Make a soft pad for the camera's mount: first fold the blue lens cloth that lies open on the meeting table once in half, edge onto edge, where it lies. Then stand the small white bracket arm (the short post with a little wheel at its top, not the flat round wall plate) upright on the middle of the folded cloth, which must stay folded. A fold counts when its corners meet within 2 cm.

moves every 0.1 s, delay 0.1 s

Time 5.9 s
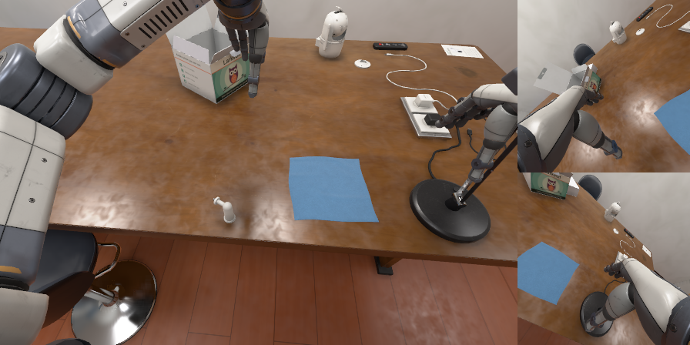C552 R581570318501600501508499600096t515488623i521606624m504606625r487607622l472604602e611557245 L497560356500600500493500400096t515512623i521394624m504394625r487393622l472396602e438539305

hold
Lm500502500
Li498500500m500519499r500511501l500502501
Li496500500m500544485r500542494l502524507
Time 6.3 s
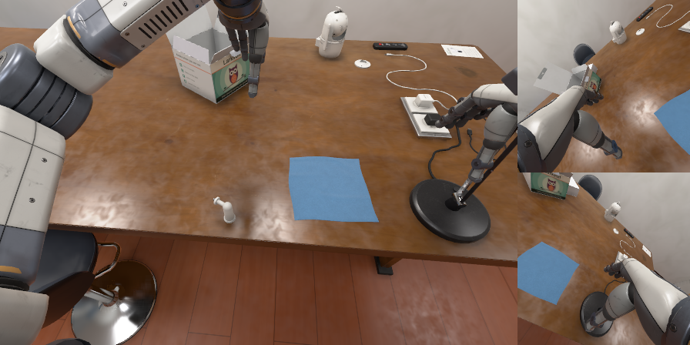C552 R581570318501600501508499600096t515488623i521606624m504606625r487607622l472604602e611557245 L497560356500600500493500400096t515512623i521394624m504394625r487393622l472396602e438539305

Li495500500m501554462r502563467l506554496
Lm502539457r503549448l507560468
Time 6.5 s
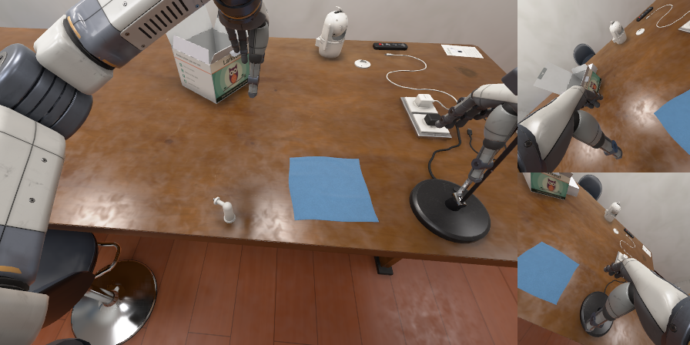C552 R581570318501600501508499600096t515488623i521606624m504606625r487607622l472604602e611557245 L497560356500600500493500400091t515512623i519395624m504418622r487412622l472404606e438539305

Li498500500m502516471l504536455
Lm501503489l501509466
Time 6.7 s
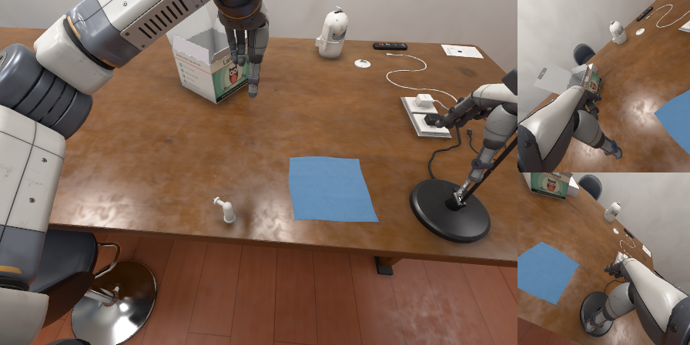C552 R581570318501600501508499600096t515488623i521606624m504606625r487607622l472604602e611557245 L497560356500600500493500400073t515512623i516396624m505453590r489458589l477452596e438539305

Lm500501494l500499488
Lm500500495r500499495l501500495
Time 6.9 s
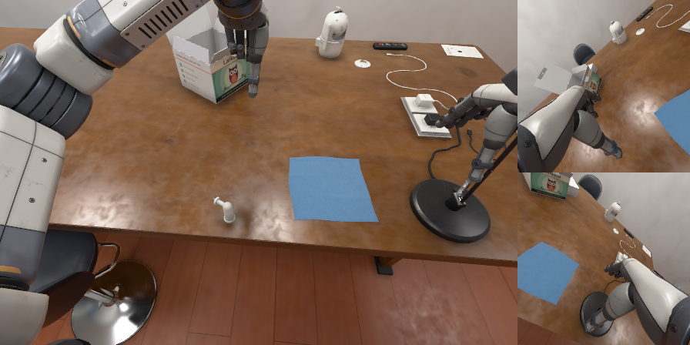C552 R581569318501600501508499600096t515488623i521606624m504606625r487607622l472604602e611557245 L497560356500600500493500400072t515512623i515395624m506456579r490461571l478462565e438539305

Rm500498500 Ll501499497
Ri498500500m500481499r500489501l500498501 Ll500499497
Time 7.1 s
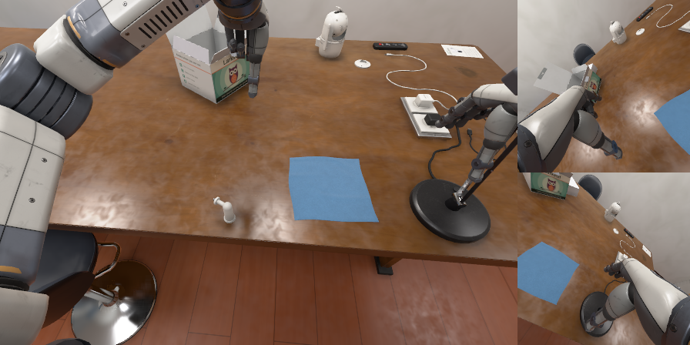C552 R581569318501600501508499600096t515488623i521606624m504606625r487607622l472604602e611557245 L497560356500600500493500400072t515512623i515394624m506457576r490461569l479462563e438539305

Ri496500500m500456485r500458494l502476507
Ri495500500m502446462r502437467l506446496
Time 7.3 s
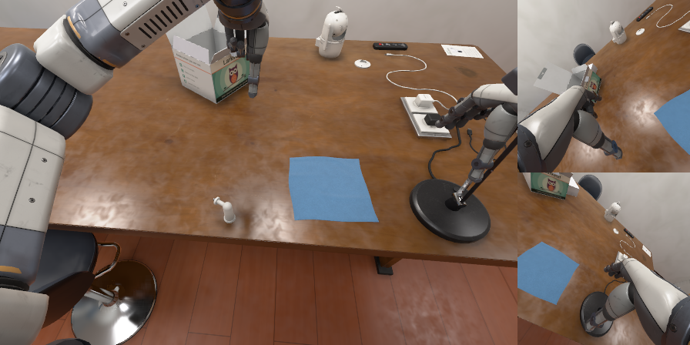C552 R581569318501600501508499600096t515488623i521606624m504600625r487604622l472604603e611557245 L497560356500600500493500400072t515512623i515394624m506456574r490460566l479461560e438539305

Rm502461457r503452448l507440467
Ri498500500m502484471l504464455
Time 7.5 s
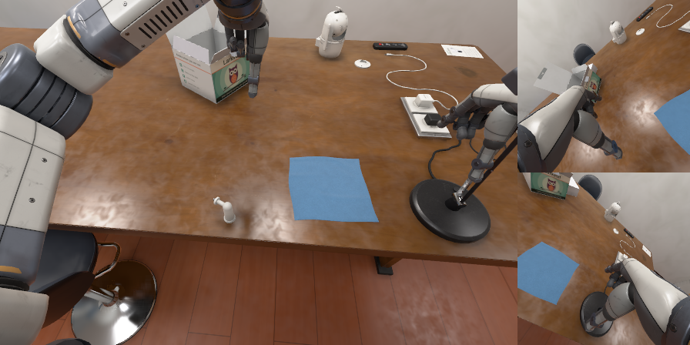C552 R581569318501600501508499600079t515488623i517606624m504559607r488560612l475574609e611557245 L497560356500600500493500400072t515512623i515394624m506456574r490460566l479461560e438539305

Rl501491466
Rm500499494l500501486
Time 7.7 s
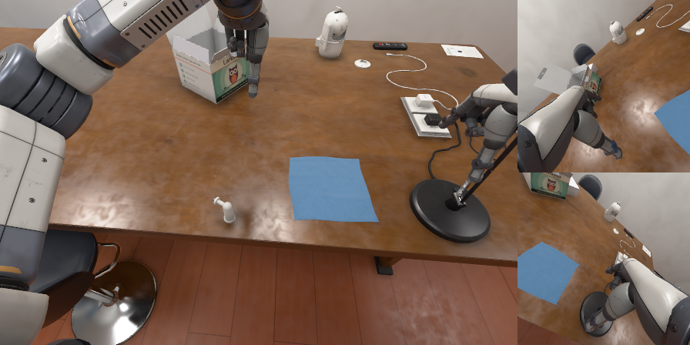C552 R581569318501600501508499600071t515488623i516604624m506544581r490540574l479538575e611557245 L497560356500600500493500400072t515512623i515394624m506456574r490460566l478461560e438539305

Rt500501500i500499500m500500495r500500495l501501494 Lt500499500i500501500
R499503500500500501500t500512501i500489501 L502504497500499499500t500488502i500511502
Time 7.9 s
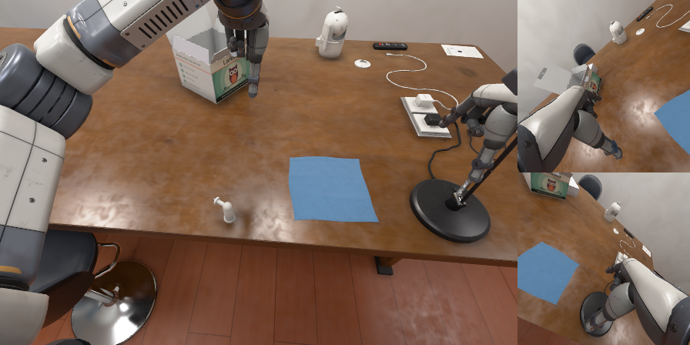C552 R581569318501600501508499600072t515488623i515605624m506543578r490540570l478538562e611557245 L497560356500600500493500400072t515512623i515394624m506456574r490460566l478461560e438539305

R498508499500501503500t500515501i500487501 L505510491500499497500t500486501i500513501
R496516498501501505500t500514501i500485501 L509519483500497493500t500486501i500515501
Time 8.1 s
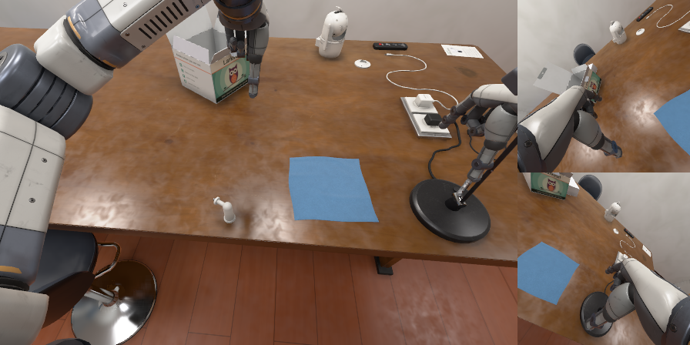C552 R581570318500600501508499600065t515492624i515601625m506543574r490540567l479539560e611557245 L497561355500600500493500400066t515508624i515399625m506456574r490460566l478461560e438539305

R495523498501502507500t500513500i500486500 L513528476500496490500t500490500i500512500
R493530497501502510500t500513500i500487500 L516534471500495489500t500488500i500512500
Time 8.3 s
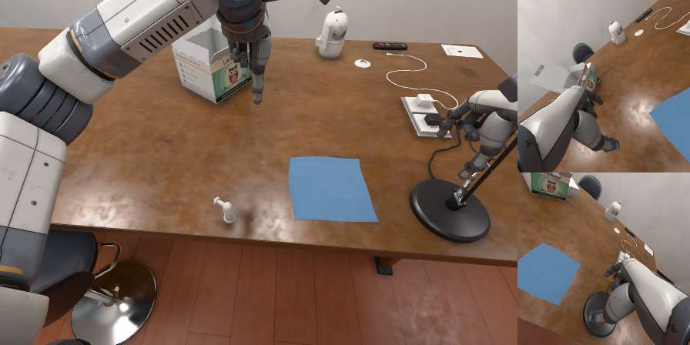C552 R580573318497600501509499600050t515502624i515591625m506543574r490540566l479539559e612556241 L499565352505600500495501400050t515498625i515409625m506456574r490460566l478461560e436543305

R491535497501502512500t500513500i500488500e503450468 L518537469500494488500t500488500i500511500
R490537497501502512500t500511500i500488500e499451479 L519538467500494487500t500490500i500512500
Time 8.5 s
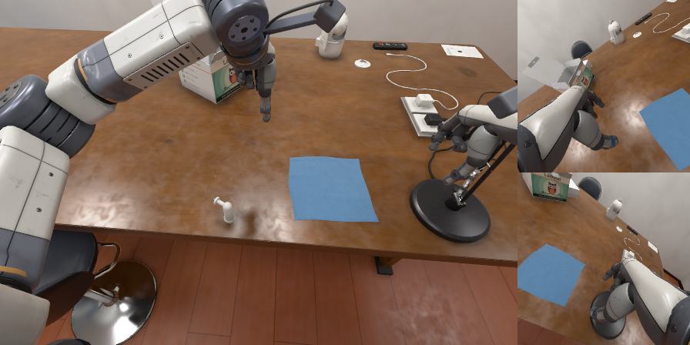C552 R579579317490599502511499599037t515511624i515581625m506543574r490540566l479539559e613551235 L503572346513599501498501400040t515491625i515417625m506456574r490460566l478461560e434549304

R491538497502503513500t500509500i500495500e498474488 L519539467500495487500t500491500i500505500
R490539496502503513500t500502500i500496500e499492495 L519540468500495487500t500492500i500505500
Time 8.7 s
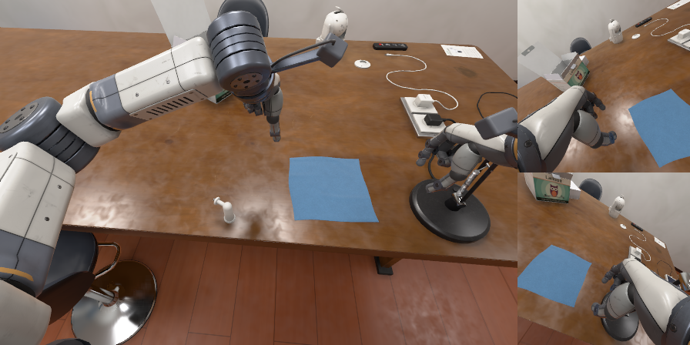C552 R577587315482598503513499599026t515518625i515574625m506543574r490540566l479539559e613540228 L508580338522597502502502400029t515484625i515424626m506456574r490460566l478461560e433555304

R490538497502503512500t500503500e500501501 L518541469500494487500t500498499i500506499
R490538497501503512500t500502499i500495499e501506504 L516542471499495488500t501487497i502519496m500500498r500500498l500500498
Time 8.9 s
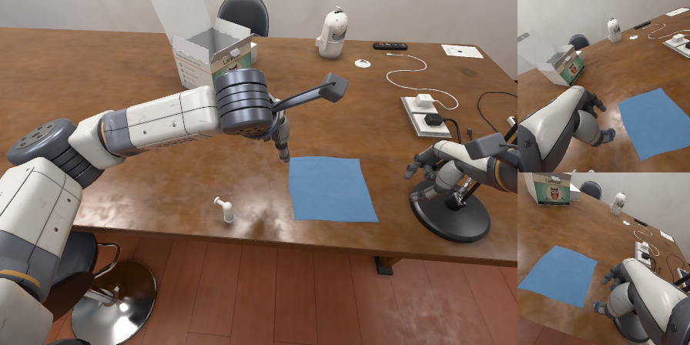C552 R574596316472596505514499599021t515522625i515572625m506543574r490540566l479539559e613539229 L512588332532595504507502400023t515479625i515427626m506456574r490460566l478461560e432562302

R490538497502503513500t501511498i501488498m500500498r500500498l500501498e501515504 L515545474499496490500t500494499i500506499m500500499r500500499l501500500
R491535497502502512500t500504499i500496499m500501500r500500499l499500500 L514545477500496491500t501486497i501510497m500500498r500499498l501500498
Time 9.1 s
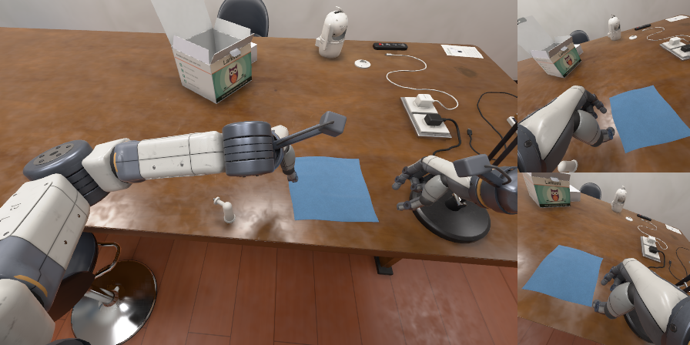C552 R571604315464593506516500599019t515523624i516570625m506543574r490540566l479539559e613540230 L516597325540592505511501401015t515476624i516435624m506456573r490460565l478461559e433570300

R492530498501502509500t500508499i500493499m500500498r500501498l500500499 L512544480500496492500t499505501i498490502m500500502r500500501l500500501
R494523498501502507500t499495501i499507501m500500501r500500501l500500501 L509536484500497494500m500500502e502523486
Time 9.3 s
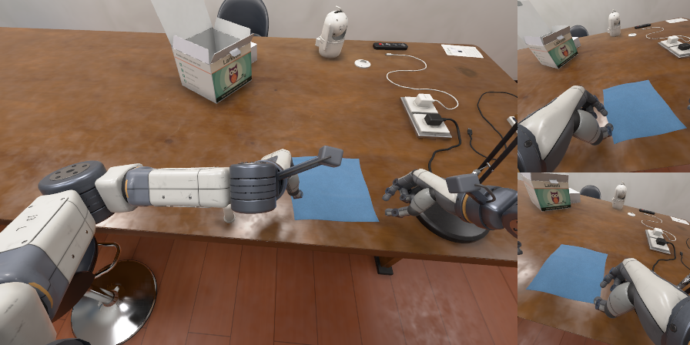C552 R569611315455589508517500598010t516529623i516563624m506543573r490540565l479539558e613544230 L519607320546589506514500401006t516469623i516440623m506456573r490460565l479461559e433577296

R496516498501501505500 L506525489500499496500t499509502i499491502e501513491
R498509499m500500502l500500501 L504514494500499498500
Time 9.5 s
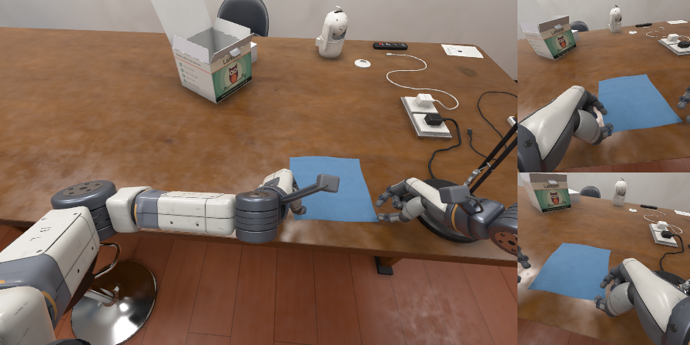C552 R567617314451586509519501598009t515530623i516563624m506543572r490540565l479539558e613547231 L521615316550586507516499401013t515473624i515433625m506457574r490460565l479461559e434583293

L501506498
L500501500500500500500
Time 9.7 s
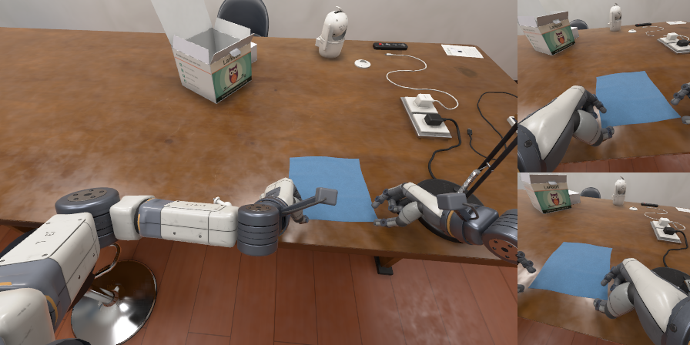C552 R567619314449585509519501598017t515525624i515569625m506543574r490540566l478539559e613549231 L522619315552585508517499401018t515476624i515431625m506456574r490460566l478461560e434585292

hold
hold
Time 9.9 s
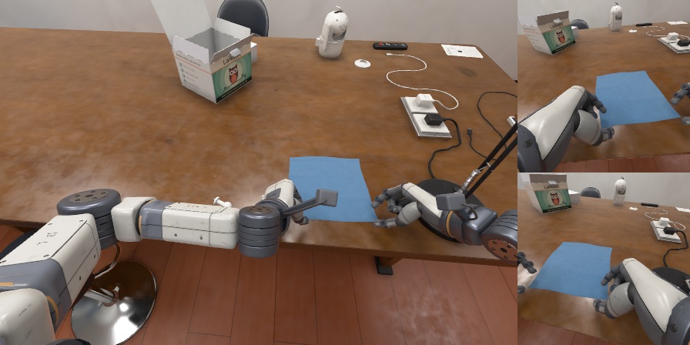C552 R567619314449585509519501598018t515524624i515570625m506543574r490540566l478539559e613549231 L523619315552585508517499401018t515477624i515430625m506456574r490460566l478461560e434585292

hold
R501501501 L499501502
R502507505500500501500 L498507506
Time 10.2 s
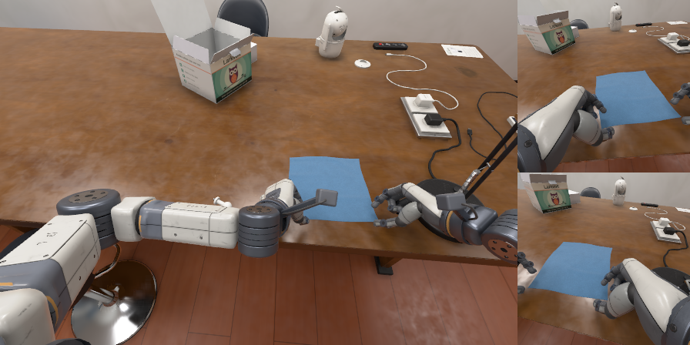C552 R567619314449585509519501598018t515524624i515570625m506543574r490540566l478539559e613549231 L522619315552585508517499401018t515477624i515430625m506456574r490460566l478461560e434585292

R503513509 L497512509501500500500
R502514508 L499514507
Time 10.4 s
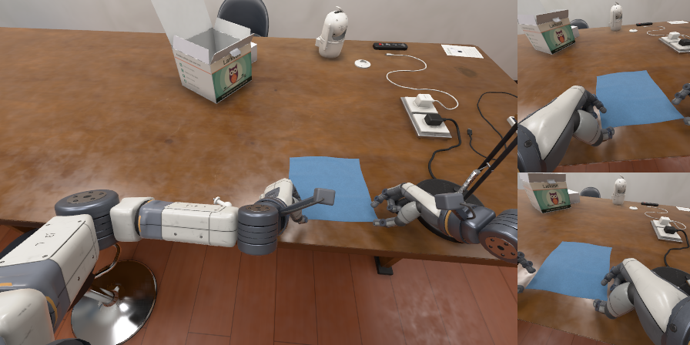C552 R567621316448585509519501598018t515524624i515570625m506543574r490540566l478539559e613551232 L522621316552585508517499401018t515477624i515430625m506456574r490460566l478461560e434585292

R500513504 L500513504
R499509501500501500500 L502509502
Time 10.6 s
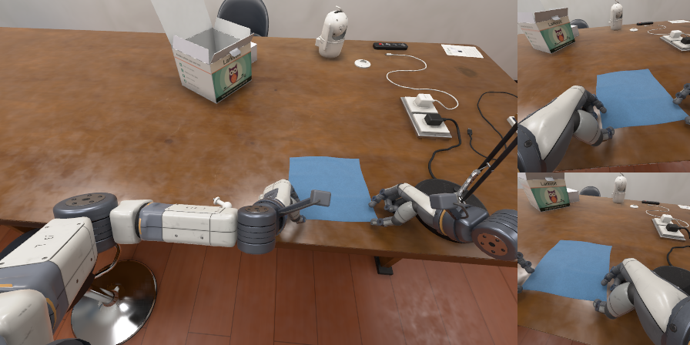C552 R568624317448585509519501598018t515524624i515570625m506543574r490540566l478539559e613555232 L522624318552585508517500401018t515477624i515430625m506456574r490460566l478461560e433586290

R499506501 L502506501
R498505500 L503504500
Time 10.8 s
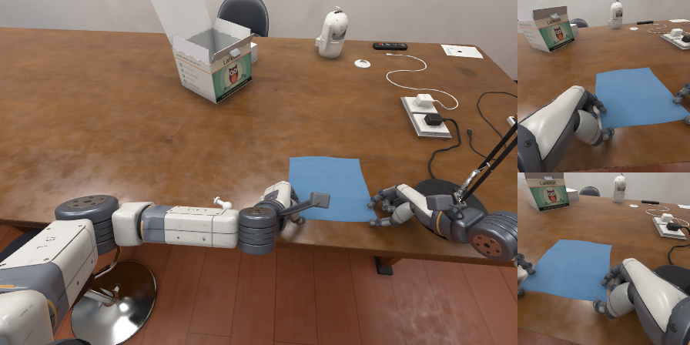C552 R567625318448585510520500598018t515523624i516569625m506543574r490540566l478539559e613556233 L522626318552585508517500401018t515477624i515430625m506456574r490460566l478461560e433587290

R499505499 L502504501
R499505499499500500500i499502501 L502504501
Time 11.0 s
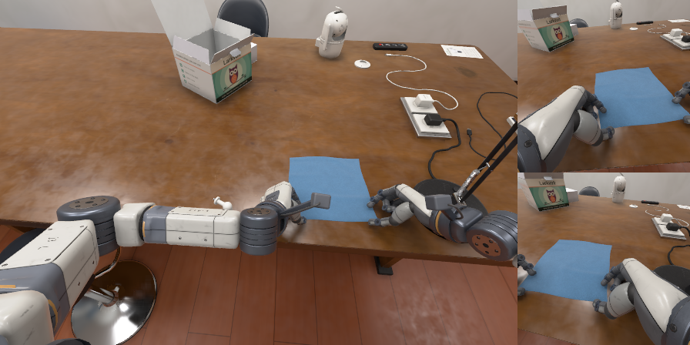C552 R567625318448585510520500598018t516523624i516569625m506543574r490540566l478539559e613557233 L523626318552585508516500401018t515476624i515430625m506456574r490460566l478461560e434587290

hold
hold
Ri499503501
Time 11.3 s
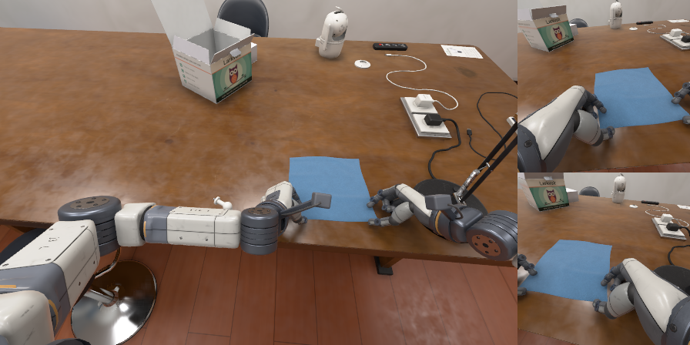C552 R567625318448585510520500598018t516523624i515568625m506543574r490540566l478539559e613557233 L523626319552585508516500401018t516476624i515431625m506456574r490460566l478461560e434587290

Rt499501500
Ri499504501 Lt498500500i499499500
Rt499502500i499501500 Lt499499500i500501500
R499505500t500506499i500495499m500500499r500500499 L501504501t499494499i500505499m500500499l500500499
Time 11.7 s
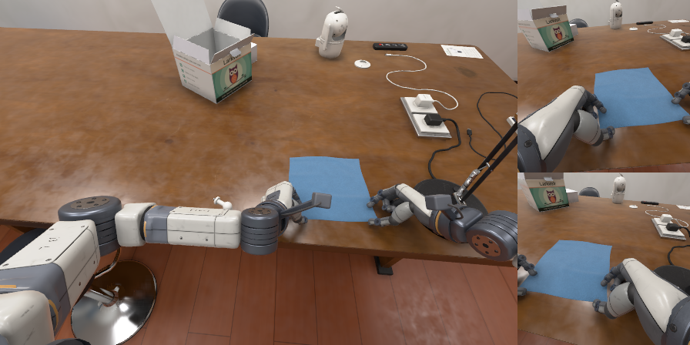C552 R567625318448585511520500598018t515523624i515568625m506543574r490540566l478539559e613557233 L523626319552585509517500401018t516476624i515431625m506456574r490460566l478461560e434587290

R499506501t500512498i501489498m500500497r500500497l501500498 L501505503t500488498i501510498m500500497r500500497l500500497
R499506502t501514497i502486497 L501505504t500485497i501513497l501500497
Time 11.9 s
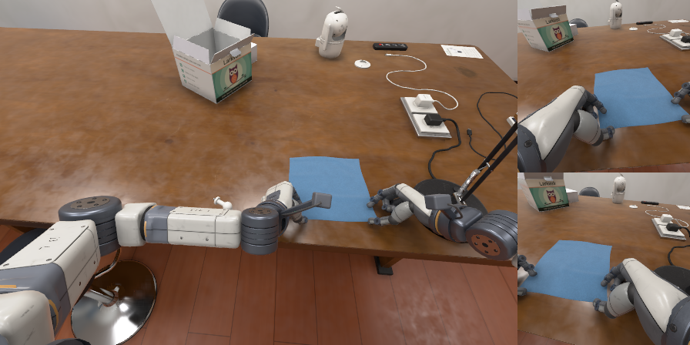C552 R567625318448585511520500598014t516526624i515566625m506543574r490540565l478539559e613557233 L523626319552585508516500401015t516475624i515433625m506456574r490460566l478461559e434587290

R499505501t500511497i501488497m500500497r500500497l501501497 L500504504t499487497m500500497r500500497
R499504502t499508498i501493498m500500497r500500497 L500504504t499491498i501507499m500500497r500500497l501499498
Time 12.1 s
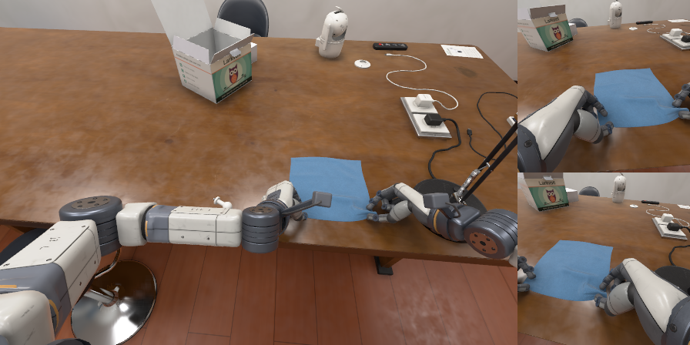C552 R567625319448585510520501598000t518534622i517556623m506543571r490540563l479539557e612558233 L523627319552585508516499401001t518465622i516442623m506456572r490460563l479461557e434587290

R499504503t498506499i500496499m500500497r500500497l500500498 L500503504t499494498i501504499m500500497l501499498
R499504504m500500497r500500497l500500498 L501503504t498495499i500504499m500500497r500500497l500500498
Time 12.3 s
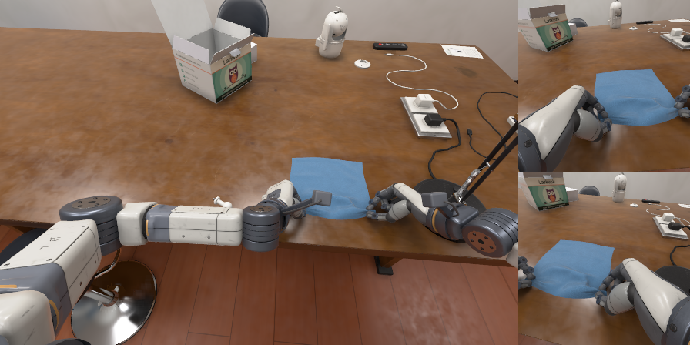C552 R567626319448585510520501598000t518537621i517553622m506543569r490540561l479540556e612559234 L524627320552585508516500401000t518461621i517446622m507456569r490460561l479460556e434587290

Rt499506499i501496499m500500497r500500497l500500498 L501504504i500504499m500500497r500500497l500500498
R500505502i501495499m500500497l500501498 Lt498495499m500500497l500500498
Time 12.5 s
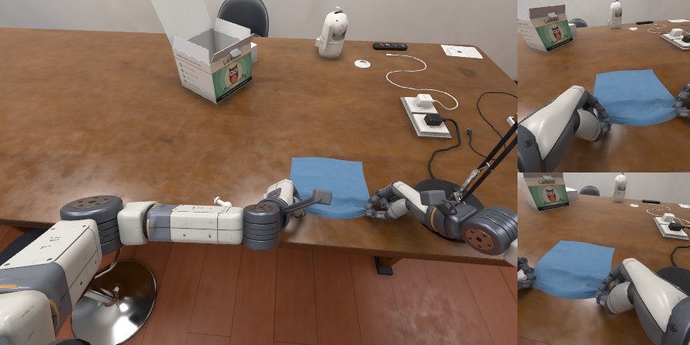C552 R567626320448585510520501598000t518538622i517553622m506544568r491540560l479540554e612560234 L524627321552585508516500401000t518461621i517446622m507456568r491460560l479460554e435587291

Rt499507498i501494498m500500497r500501498l500501498 L500505502t499494499i501505499m500500497r500499498l500499498
Rm500500497l500501498 Lm500500497l500499498
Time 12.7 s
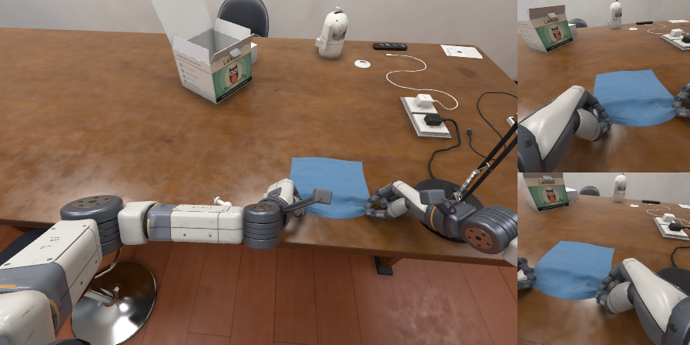C552 R567626321448585510520501598000t518538622i517553623m506544566r491540558l479541553e612560234 L524627321552585508516500401000t518461622i517446623m507456566r491460558l479460553e435587291

Ri501494498m500501498 Lt499493498i501506498m500499498r499499499
Rr499501499l500501499 Lt499492498r499499499l500499499
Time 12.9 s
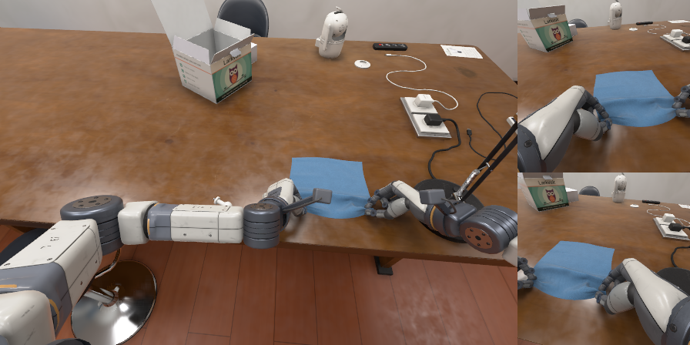C552 R567626321448585510520501598000t518538622i517553623m507544564r491541557l478541552e612561235 L524627321552585509516500401000t518461622i517446623m507456564r490459557l478459552e435587291

Rt499508498m500501499 L500505501m500499499
R500503500r499501499 L500503502r500499499
R501497504499500499500i500493498r500502499 L499497505i501507498r500498499
R502489508499500498500t499509497 L498490510
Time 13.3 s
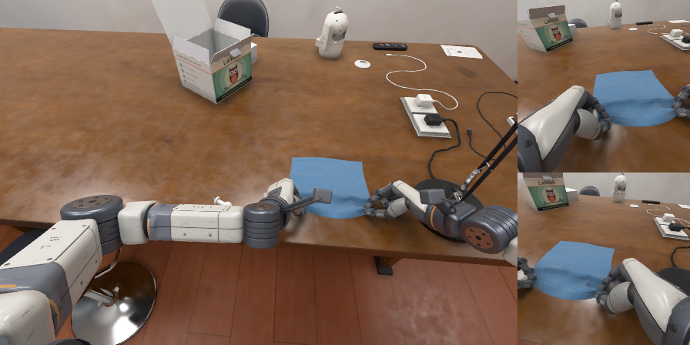C552 R567626321448585510520501598000t518538622i517553623m507545563r490541557l478542551e612560235 L524627321552585508516500401000t518460623i517446623m507455563r490458556l478458551e435587291

R502481511500500498500t499509497i501492497 L499481512t499494498i501506498
R502477512500500497500t499506499i501496499 L499477514t498497499i500502499
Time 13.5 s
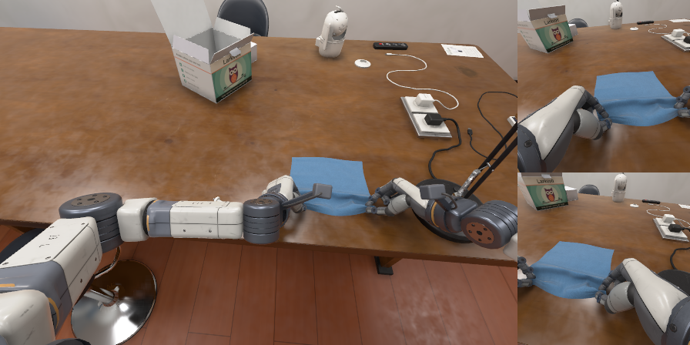C552 R567624322449586509520501598000t517538623i517553624m507545563r490543556l478542551e612560235 L523625323552585508517500401000t518460623i517445624m507455563r490457556l478458551e435586291

R502476517499500496500t498502500i500499500 L499476518t498499500i500501500m500500501r500500501e500483511
R502477521499499496500m500500501r500500501 L499478522499500500500l500501501
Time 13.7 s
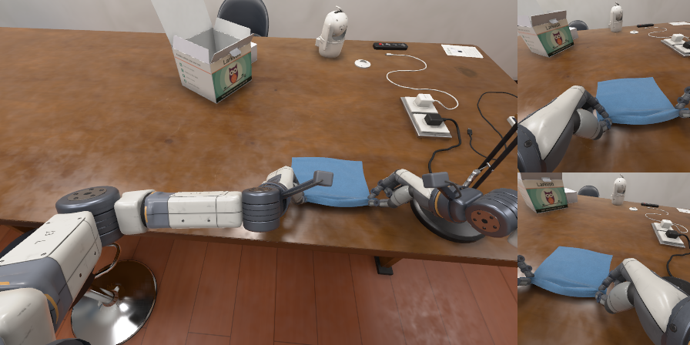C552 R568619324451587509520501598000t517538623i517553624m507545563r490543556l478542551e612560236 L523620326552585508517500401000t517460623i516445624m507455563r490457556l478458551e435584293

R502483525499500496500t498503499i500497499m500500502l501499501 L500483527m500501502r500501501
R501491527499500495500t499503499r500499501 L502492528t499498500
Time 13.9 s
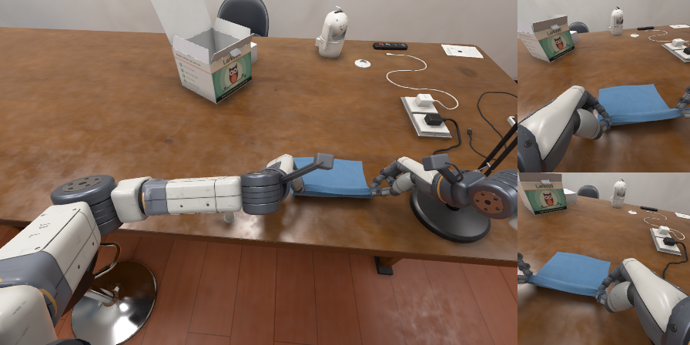C552 R568614329453588508520501598000t516538623i516554624m507545563r490543556l478542551e611562239 L523615331552585508517499401000t516460623i516445624m507455563r490457557l478458551e435580295

R500503528499500494500 L502503529i500502499r500500501l501500501
R500512528499500494500r500500501l500500501 L502512529
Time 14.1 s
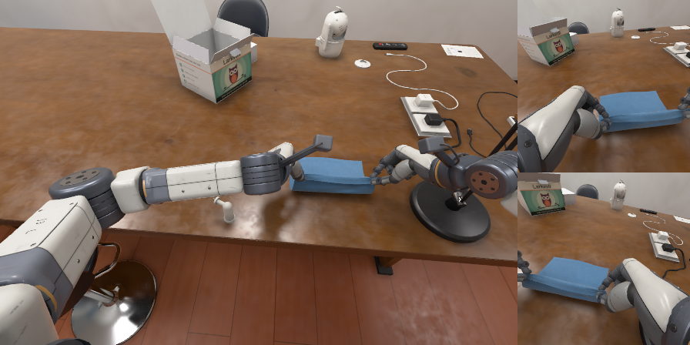C552 R569612335456590507520502598000t516538623i516554624m507545564r490543557l479541552e609567244 L523613337552585508517499401000t516460623i516445624m507456564r490458557l478459552e435578297

R500517525499500495500 L501517526500500500500t500497499i501504499
R500517522499500496500 L501517523t500495498i501505499r500500499e507500502
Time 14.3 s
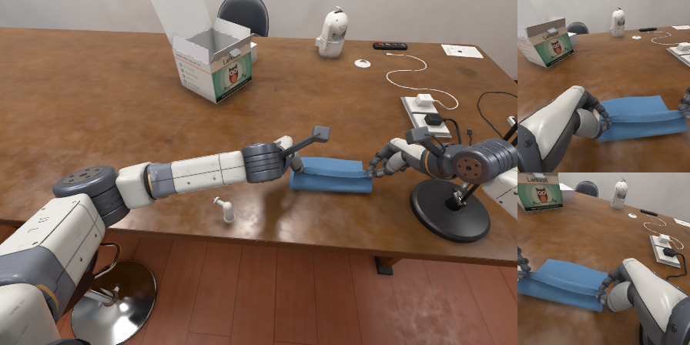C552 R569614341460592506520502598000t516538623i516554624m507545564r490542557l479541552e606571250 L524615343552585507516499401000t516460623i516445624m507456565r490458558l478459552e437578297

R500515520500500496500 L501516521t500494498i501506498m500499499l500500499
R501514518500500496500 L501514520t500492497i501508497r500500498
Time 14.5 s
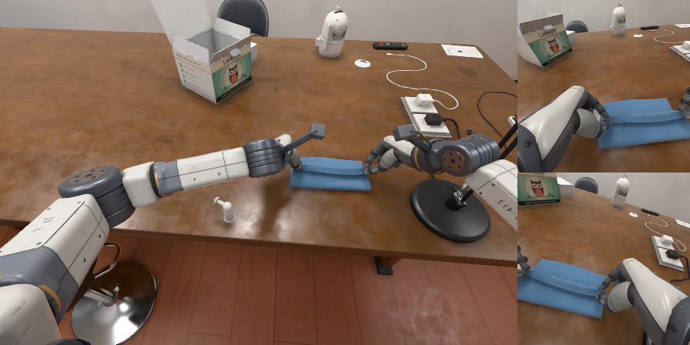C552 R569618345463593505520502598000t516538623i516554624m507545564r490542558l478541553e603574254 L524619348552585507516498401000t516460623i517445624m507456565r490457558l479459553e438578297

R501512516500501496500 L501513517t500491497i501509497m500499498l500499499
R500511513500501497500 L501510514t500492497i501508497
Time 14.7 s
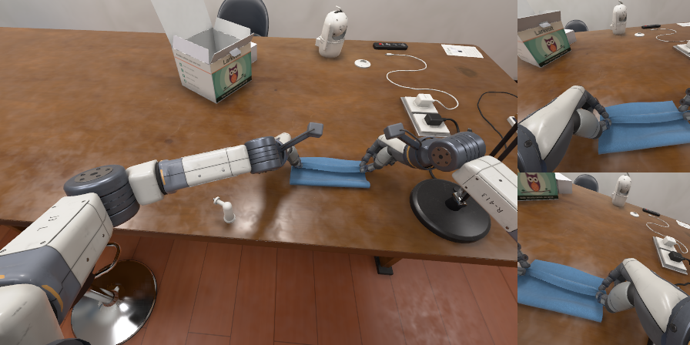C552 R569621349466594505520502598000t516538623i516554624m507545564r490542558l478541553e601576258 L524622352551585507516498401000t516460623i516445624m507455564r490458557l478459552e440578298

R500506508500500498500 L500506508t500496499i501503499
Lt500497499m500501501r500500501
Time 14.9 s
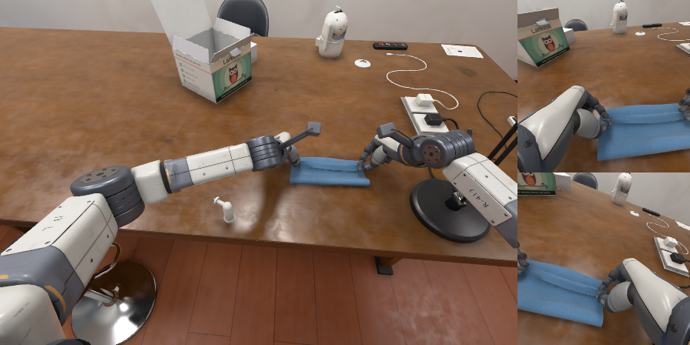C552 R569623352468595505520502598000t516538623i516554624m507545564r490542558l478541553e599578261 L524624356551585507516498401000t516460623i516446624m507455563r490457556l478458551e442579298

Rm500499501 Lm500501502l500501501
Li500503499
